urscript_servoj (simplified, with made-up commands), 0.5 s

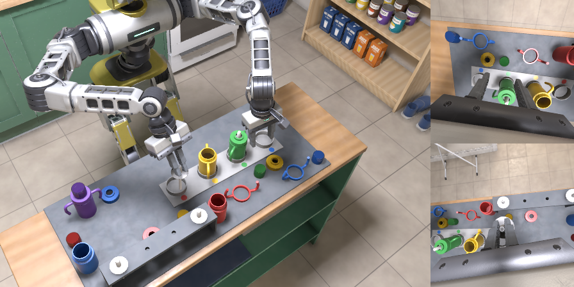R joints 110 36 -99 85 -92 74 43, 586 -167 248, 45 6 -89, 13 -99 0, 12. L joints 109 12 -117 55 -68 82 30, 591 123 183, 9 7 -99, -13 -99 -9, 54. Torso joints 389. Base. Camera 1141 -494 1185, -48 38 -79, 58 81 4
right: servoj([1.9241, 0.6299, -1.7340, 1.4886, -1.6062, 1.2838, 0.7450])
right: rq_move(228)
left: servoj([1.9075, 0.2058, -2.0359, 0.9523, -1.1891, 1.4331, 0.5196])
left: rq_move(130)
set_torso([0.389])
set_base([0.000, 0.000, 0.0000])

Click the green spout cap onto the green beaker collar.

right: servoj([1.9684, 0.3872, -1.7238, 1.6528, -1.6291, 1.3349, 1.1539])
right: rq_move(255)
left: servoj([1.7817, 0.1552, -2.1269, 0.8735, -1.2035, 1.2851, 1.2660])
set_base([0.000, 0.000, 0.0002])
